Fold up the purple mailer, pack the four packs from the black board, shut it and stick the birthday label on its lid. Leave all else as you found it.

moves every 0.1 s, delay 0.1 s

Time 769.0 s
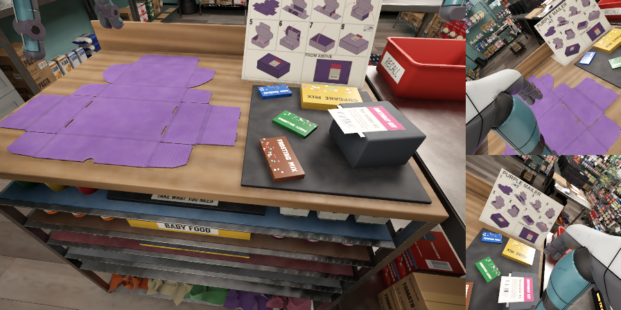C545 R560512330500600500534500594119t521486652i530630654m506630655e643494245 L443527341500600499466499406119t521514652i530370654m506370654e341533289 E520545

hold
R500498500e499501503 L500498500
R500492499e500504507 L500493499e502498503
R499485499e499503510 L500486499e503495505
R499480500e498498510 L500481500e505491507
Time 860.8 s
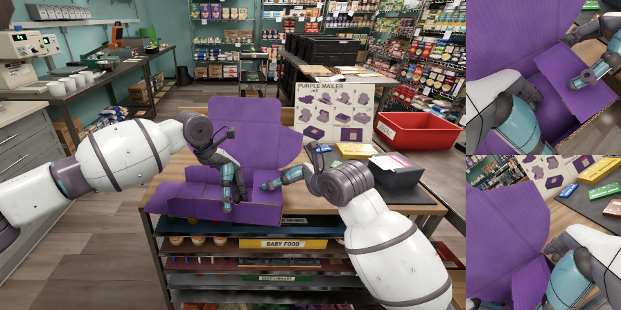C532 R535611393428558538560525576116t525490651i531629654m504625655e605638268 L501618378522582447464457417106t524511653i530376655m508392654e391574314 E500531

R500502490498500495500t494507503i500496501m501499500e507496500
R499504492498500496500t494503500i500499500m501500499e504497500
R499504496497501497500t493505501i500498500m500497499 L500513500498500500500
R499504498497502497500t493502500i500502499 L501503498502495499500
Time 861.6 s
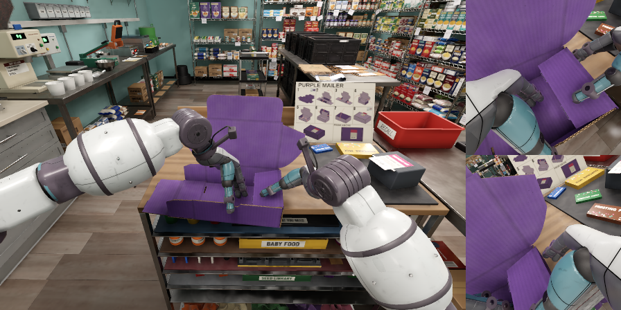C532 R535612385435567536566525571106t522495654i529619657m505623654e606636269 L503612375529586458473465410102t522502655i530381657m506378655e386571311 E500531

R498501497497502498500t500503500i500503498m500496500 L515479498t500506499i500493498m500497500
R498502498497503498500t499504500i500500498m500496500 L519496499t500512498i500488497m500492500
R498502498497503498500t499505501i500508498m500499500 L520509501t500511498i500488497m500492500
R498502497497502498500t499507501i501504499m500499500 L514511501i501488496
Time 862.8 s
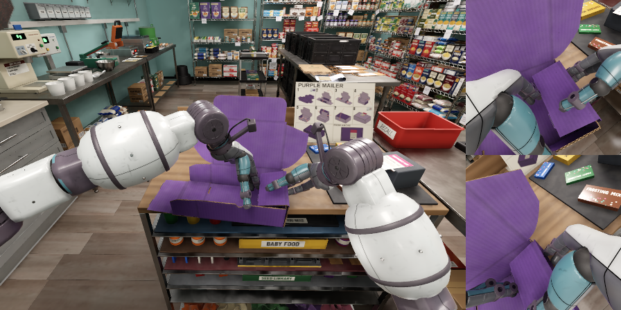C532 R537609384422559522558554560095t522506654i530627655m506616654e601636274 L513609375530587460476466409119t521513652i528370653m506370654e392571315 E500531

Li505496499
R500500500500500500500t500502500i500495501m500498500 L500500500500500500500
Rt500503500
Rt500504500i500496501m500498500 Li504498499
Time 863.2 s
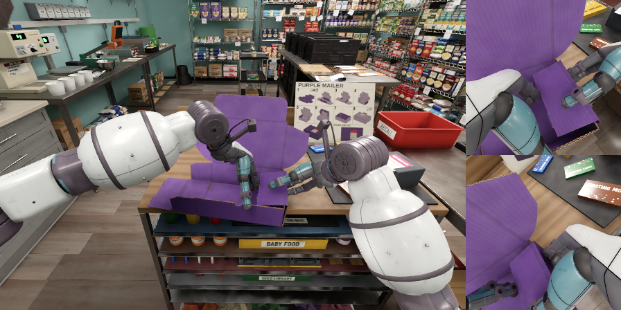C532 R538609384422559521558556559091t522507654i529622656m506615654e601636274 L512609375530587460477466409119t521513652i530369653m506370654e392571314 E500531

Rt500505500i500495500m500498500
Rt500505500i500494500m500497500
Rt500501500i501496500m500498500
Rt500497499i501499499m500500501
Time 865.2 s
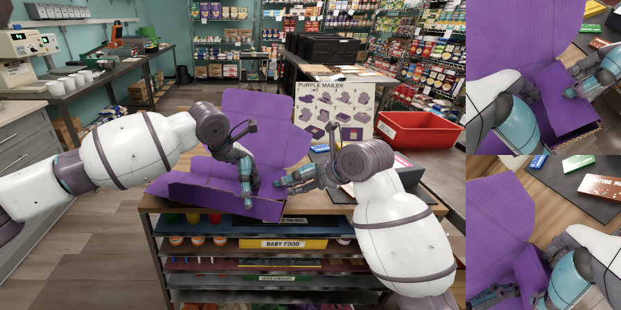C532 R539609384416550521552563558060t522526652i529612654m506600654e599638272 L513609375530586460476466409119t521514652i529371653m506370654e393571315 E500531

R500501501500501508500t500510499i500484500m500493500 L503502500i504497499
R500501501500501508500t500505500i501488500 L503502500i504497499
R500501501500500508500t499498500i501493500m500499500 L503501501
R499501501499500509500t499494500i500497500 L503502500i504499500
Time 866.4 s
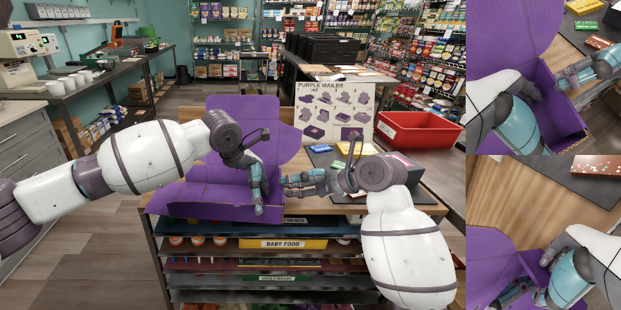C532 R541609386406524523533579552040t523533652i530594654m505593654e592644267 L521615375530587460476466409119t521514652i531379655m506369654e400574317 E500531

R493500501t499501500i500500499 L516502497i503503501
R491500501 L517502497e509499504
R490499501m501494500 L515502496e509499504
Rt499499500i500501500 L511501496t501498501i507501501
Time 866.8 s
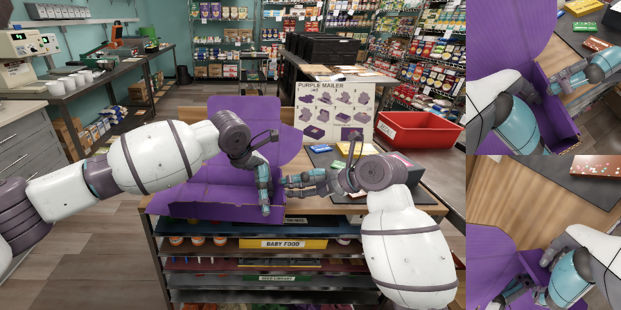C532 R541609386406526523534579551040t523533652i530594654m505594654e592644267 L525615375530587461478466408119t521515651i524381655m506369654e403573319 E500531

Rt499498501i500502501m501494501 Li509501501
Rt499497501 Lt501497501i510502501
Li511502501
R490503500t499495500i500501500m500497501 Lt501497501i512502501
R490508500 Lt501497501i513502501
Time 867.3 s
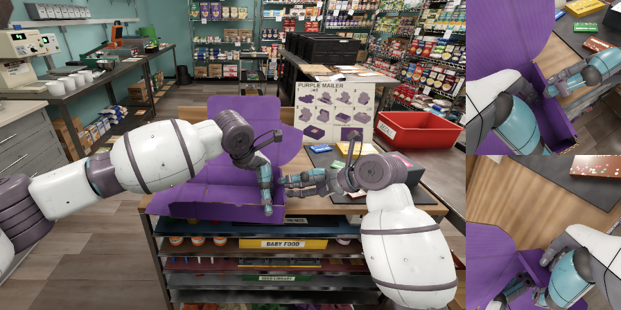C532 R541609386406526523535578551044t522531653i530596655m506594654e593644267 L526615375530587461479467408119t521515652i523381655m506369654e403573319 E500531

R490512500 L507502496
R490514501t500497500i500494500 L506502497i514502501
R490512500i500493500 L505503498t500497501i514502501
Ri500493500m499503504 L505504498i515502501
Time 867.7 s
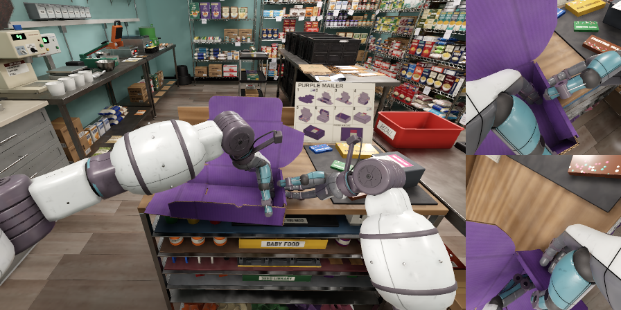C532 R541613387406526524535578552048t523523653i530594654m506588652e592645265 L526616375529587461479466408118t523514652i526382656m506369654e403574319 E500531

R489507500i499494500 L504504498i515502501
Rt497504500i499494500m499506504 L503504498t498496501i515502501
Rm499507504 L502503498t497495501
Rt496506499m499508504 L501503498t495495501
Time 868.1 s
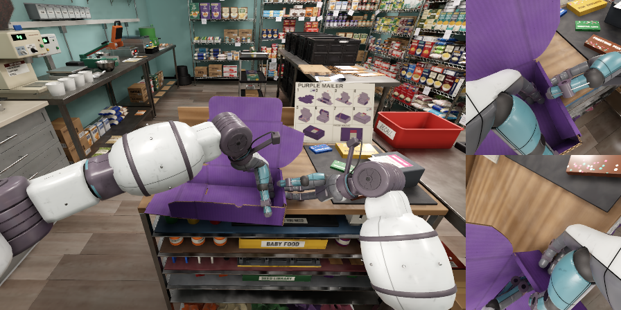C532 R542613387406525524535578552048t524521654i530592655m506587653e592646265 L524616376530587461480466408119t525515652i531382656m506369654e402574319 E500531

Rt496507499i499495499m499509504 L502502498t495495501i511501500
Rt495507499m499510504 L503502498t494495501
Rt495508499i499495499 Li509501500m500501500
Rt495509498i499495499m499509504 Lt494495501i509500500
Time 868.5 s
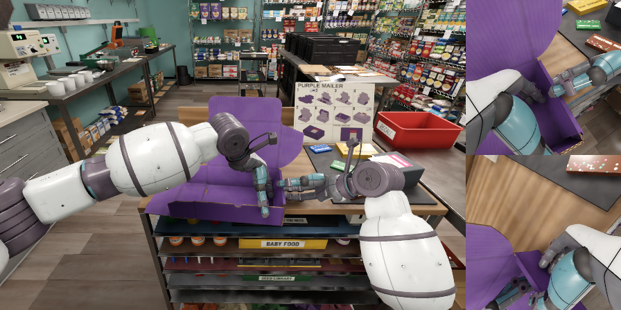C532 R541613387406525524534578552049t523521654i530592655m506590654e592645265 L523617376530587461479466408119t523514652i533382656m506369654e401574318 E500531

R500501501500500500500t494509498 L500501501500500500500t494495500i508500500
Rt494510498m499509504
Lt496495500i503499499
Rt495510498m500501500 Lt499497500i500501500
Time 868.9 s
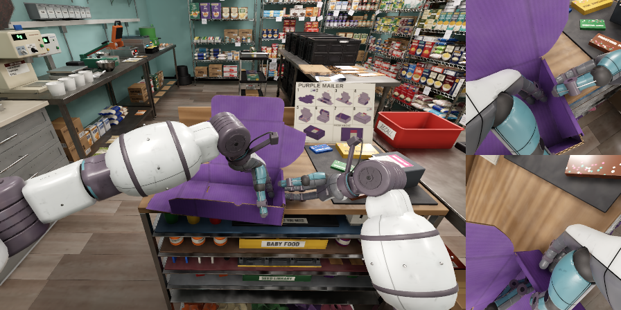C532 R542613387407526525536578551050t522522653i529589654m505597657e593645265 L523617376530588462482466408115t519511652i539382656m506370654e401574318 E500531

Ri501498500m501500500 Lt500497501i499499500
Rt495510498m501499499 Lt500497501i498499500
Rt495511498m501498499 Lt501497501i498499500
Rt494511499i501498500m500497499 Lt501497501i498499500
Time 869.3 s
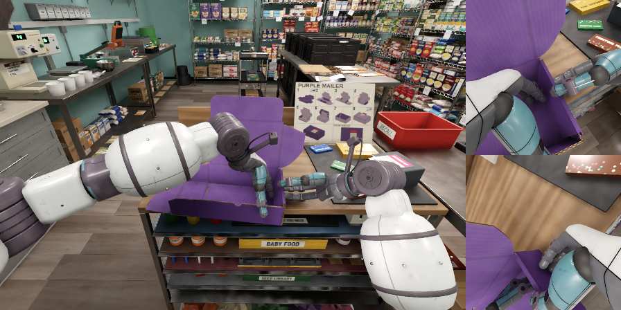C532 R542613387407526525535578551050t522523653i529590654m506596656e592645266 L523616376530588462480467408115t519510652i535381656m506370654e401574318 E500531

Rm500496499 Li498500500
Ri501499500m500496498 Lt501498500i500499499
Rt494511498m500496498 Lt502498500i499499499
Rm500498499 Li499499500
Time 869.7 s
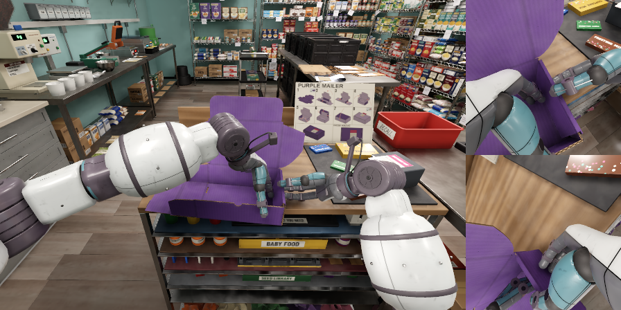C532 R542613387407526525535579551047t522524654i530590655m506592655e592645266 L523617375530588462480467408115t520510652i533380656m506370654e401574318 E500531

Li498500500
Rt494511497i501499500 Li498501500
Rm500501500 Lt501499500
Li499501500
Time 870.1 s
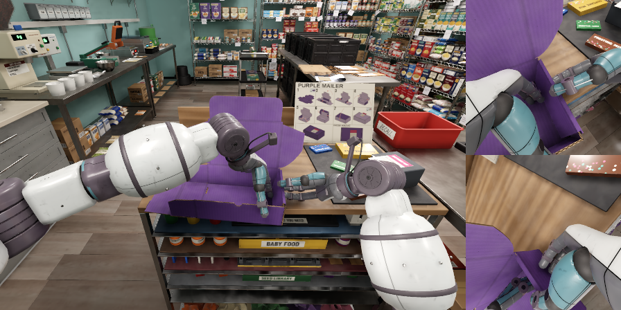C532 R542612387406525525535579551046t522524653i530591655m506591654e592645266 L523617375530587462480467408114t522509652i530380656m506370654e401574318 E500531

R498505501t494511498
R493507501500498501500 L502501500499503499500i500501500
R489509500500497502500t493511498 L504501499499505498500i500502501
R490509500i499500500m500500501 L503501499500504498500
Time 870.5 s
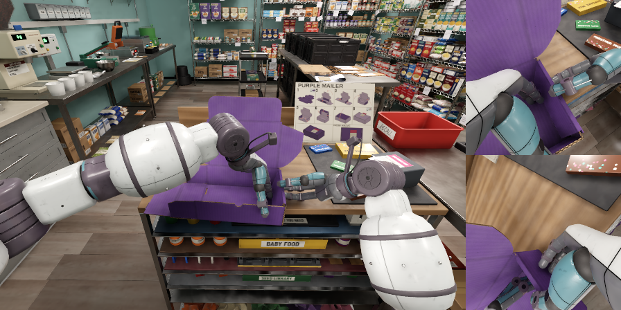C532 R540613387406525524534579551046t522524653i531590655m506592654e591646266 L524617375530587460477466409113t523509652i529381656m506370654e401575318 E500531

Rt493512498 L501501500i501502501m500499500
hold
Ri500501500 Lt499499500i503500500
Rm499500502
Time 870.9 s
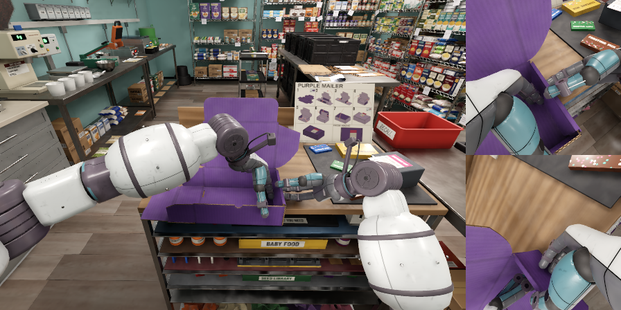C532 R540613387406524523533579552047t522523653i530591655m506591654e591645266 L524617375530587460476467409113t523509652i528382656m506369654e401575318 E500531

Rt493513497 Li504499500
Rt493514497
Rm499501502 Li504499500
Li504498500
Rt492514497
Rm500501502 Lt499500500i505498499m499501500
Rt492515497 Li505497499
Rm500501503
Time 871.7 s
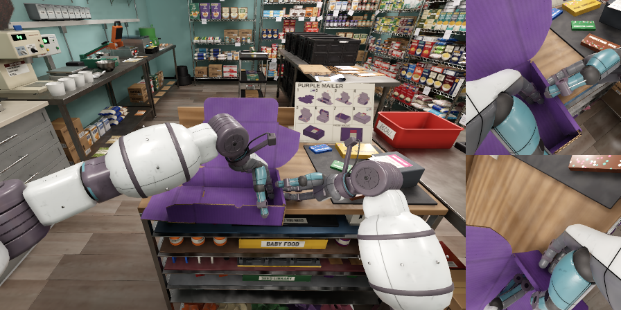C532 R540613387406525523533579552047t522524653i530591655m506591654e591645266 L524617375530587460476467409113t522509652i529382656m506370654e401575318 E500531

Rm499502503
Lt499499500i504498500
Li504499500
hold
Rt492516497 Lt498499500
Li504500501m499500501
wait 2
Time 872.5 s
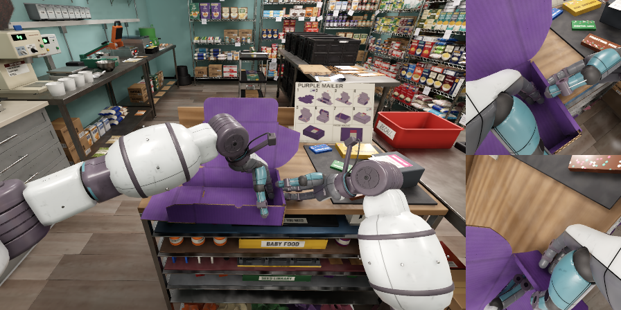C532 R540613387406525523533579552046t522524653i530591655m506591655e591645266 L524617375530587461476467409112t522509651i529382656m506370655e401575318 E500531

Rm500503502
Lt500500501m499500500
Rm500503501 Li505498500
Rt491516496 Lt500499500i505497499
Li505495499
Rm499502502
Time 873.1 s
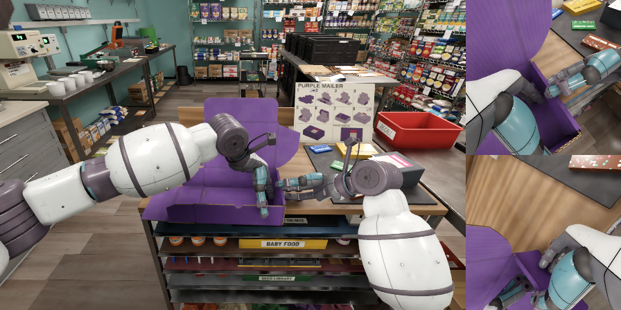C532 R540613387406525523533579552046t522525653i530591655m506592654e591645266 L524617375530587461476467409113t522509652i530382656m506370655e401575318 E500531

Li505494498m499500499
Li505495498
Li505494498
Lm501500500
hold
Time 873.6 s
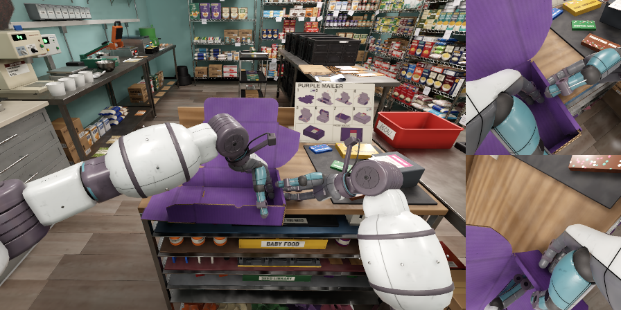C532 R540613387406525523533579552046t522525653i530591655m506592654e591645266 L524617375530587460476467409113t522509652i530381655m506370654e401575318 E500531

Li504496500
Rm499501502 Li504497500
Li503498500
Rt491515496 Li503498500
Rt491515497 Li503498500
Rm500501503 Lt501500500i503498500
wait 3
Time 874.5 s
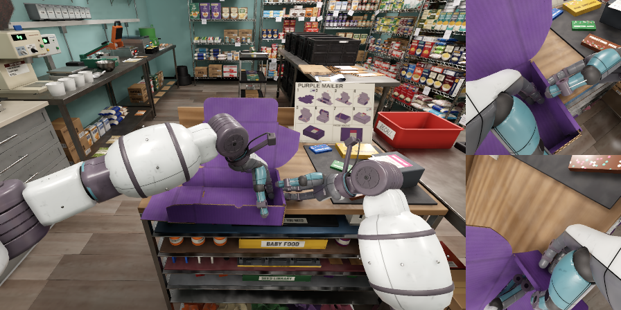C532 R540613387406525523533579552046t521524653i530591655m506591655e591645266 L524617375530587461476467409113t522509651i530382656m506370654e401575318 E500531

hold
Li503497499
Rt491516496m500502501 Lt500499500
Li503496499
hold
Lt499500500i503497500
Li503498500
hold
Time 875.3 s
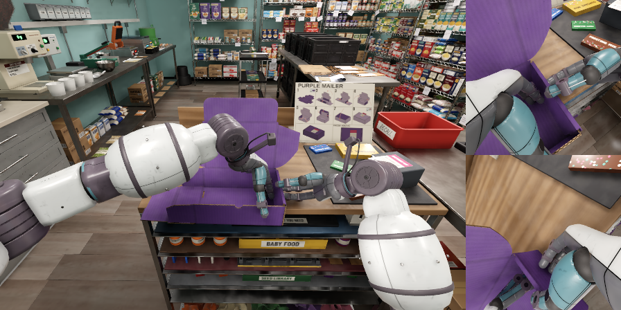C532 R540613387406525523533579552046t521525653i530591655m506592654e591645266 L524617375530587461476467409113t522509651i529382656m506370654e401575318 E500531

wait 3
Rt490515496
Rm500501502
hold
hold
Rm499501502 Li504498500
Rt490516496
hold
hold
Li504497499
Rt491516496
hold
Rm500501502 Lt500499500
hold
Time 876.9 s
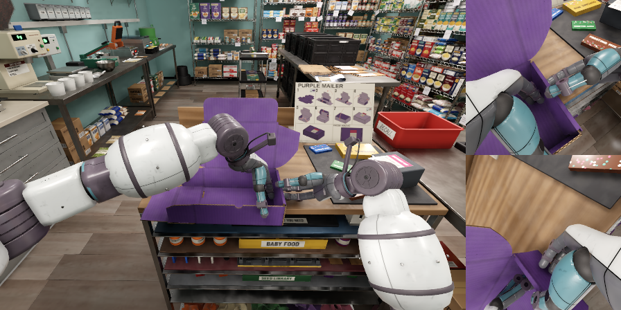C532 R540613387406525523533579552046t521524653i530591655m506592655e591645266 L524617375530587461476467409113t522509651i530382656m506370654e401575318 E500531

Li503498500
Li503499500
Rt491516496 Lt501500500
hold
Rt492516496 Li503500500
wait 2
Li503501501
hold
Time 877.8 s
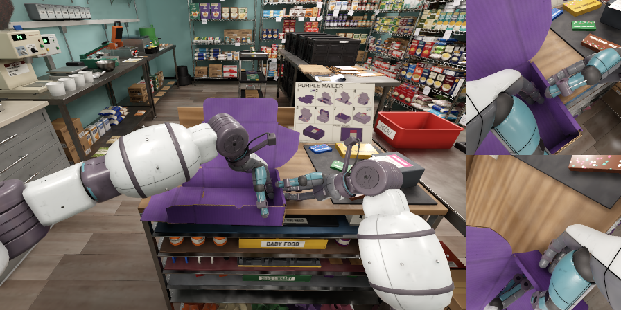C532 R540613387406525523533579552046t521524653i530591655m506591655e591645266 L524617375530587461476467409113t523509651i530382656m506370654e401575318 E500531

Rt492516497 Li503501501
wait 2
Li503499500
Rt493516496
hold
Lt501500500i503498499
Li503497499
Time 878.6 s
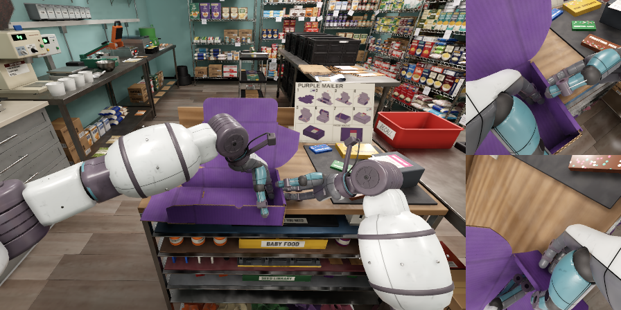C532 R540613387406525523533579552046t521525653i530591655m506592655e591645266 L524617375530587461476467409113t523509651i530383657m506370654e401575318 E500531

Rt493516497 Li503496499
hold
hold
Rm500500501
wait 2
Rt493516497
hold
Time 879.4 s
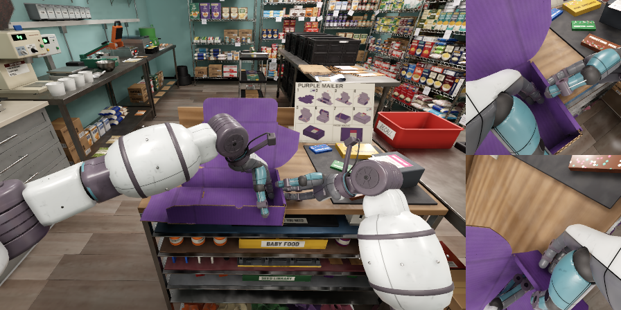C532 R540613387406525523533579552046t522525653i530591655m506592654e591645266 L524617375530587460476467409114t524510651i529382656m506370654e401575318 E500531

hold
hold
Li503497500
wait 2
R493503501
R493498501
R493494501t494514497 L505501501
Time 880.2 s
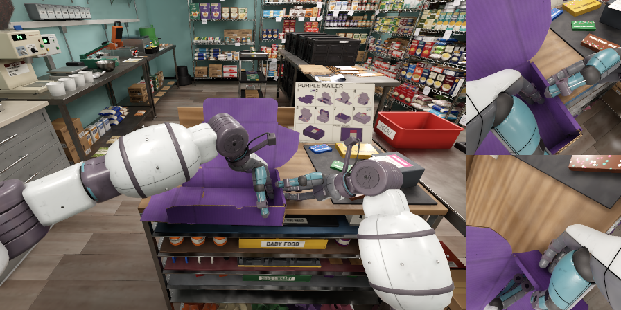C532 R540612386406525523533579551045t521527653i530591655m505594655e591645267 L524617375530587461476467409113t524510651i529382656m506370654e401575318 E500531

R494492501 L508500500i504496499
R495494501t496508498m501493500 L510499499t499499501i504495499
Rt498503499m501490499 L511498499i505494498
Rt500500499m501488498 L511498498
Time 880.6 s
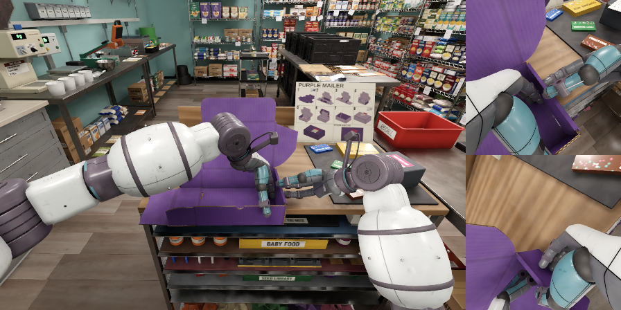C532 R539609386406526523534579551039t517535652i530591655m505599656e592644268 L526616375530587461476467409115t523510651i527381656m506370654e403575318 E500531

Rt501498500m501487498 L511499498
R493500500t501496500m501486498 L509500498
Rt501496501m500485498 Li508496500
Rt501495501m500485498
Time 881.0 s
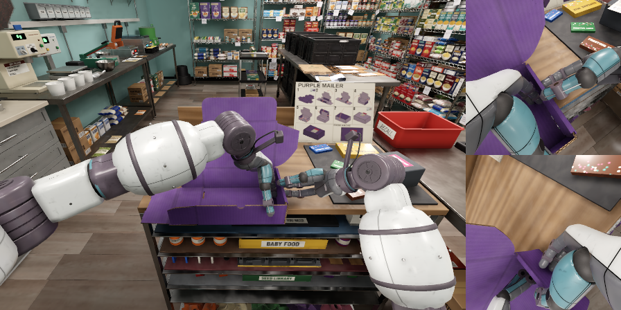C532 R540609386406526523535578552042t519532652i530591655m506597655e592644268 L527615375529587461478467408114t523510652i526381655m506370654e404574319 E500531

Rt502495501m500484497 Li509497500
Rt502495501m500484497 Lt501499500
Rm500483497 Li510497500
Li511496500
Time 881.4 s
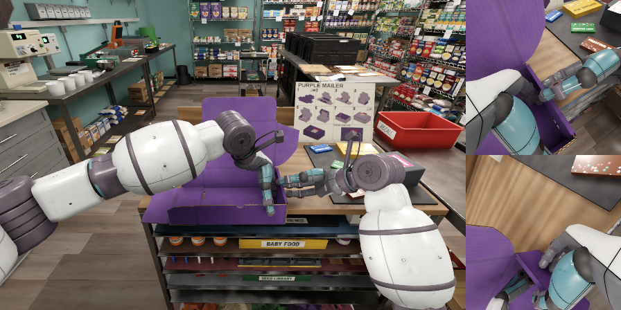C532 R540610386406527523535578552047t521525653i530591655m506594654e592644268 L527615375530587461478467408113t523510652i527384656m506370654e404574319 E500531

Rm500484497 L507502498
Li511495500
Rm501485498 Lt501499500i511494499
Rm501485498 Li511494499
Li512493499
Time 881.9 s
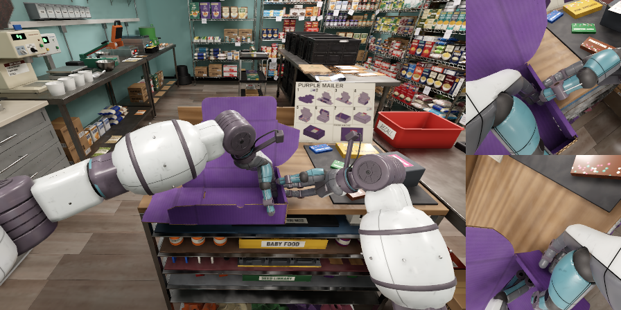C532 R541610386406527523535578552046t521525653i530591655m506592654e593644268 L527615375530588462478467408112t525510651i529385657m506370654e404574319 E500531

hold
Li511492498
hold
Li511491498
hold
Rm500486498
hold
Li511492499
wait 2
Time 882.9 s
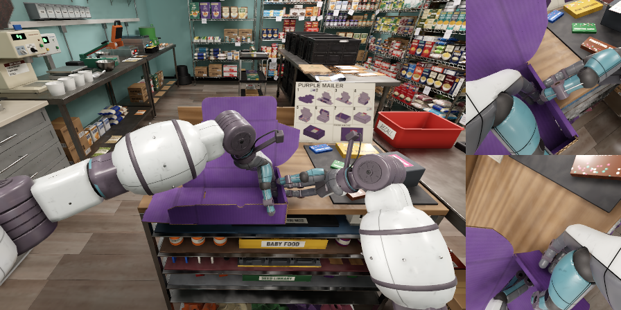C532 R541610386407527523535578552046t521525653i530591655m506591655e593644268 L527615375529588462479467408112t525510651i530385656m506370654e404574319 E500531

hold
hold
hold
Rm500486499 Li511491498
hold
hold
Rm501486498
hold
hold
Rm500486497
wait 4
Rm500487497 Li510492499
hold
hold
Rm501487498
hold
Rm501488498
Li511491498
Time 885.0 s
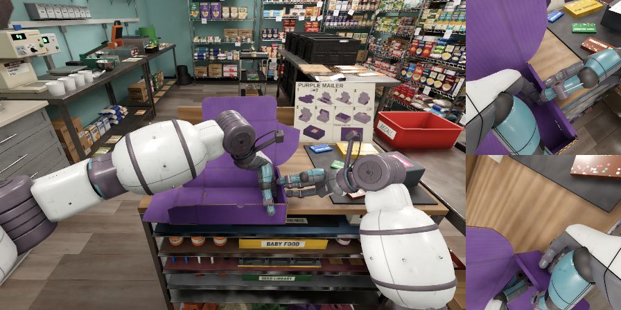C532 R541610386406527523535578552046t521525653i530591655m506591654e593644268 L527615375530588462478467408112t525510651i529385656m506370654e404574319 E500531

R490499500500499503500t500502500i500498500m500493500
R489500501499497501500t501504500m500498500
R489502502499495499500t501511498i500494499m500496499
R490504502499495497500t502519496i500488498m500492499 L508503497
R490505502498495496500t502525493i499483496m500489498 L507503497t498502500
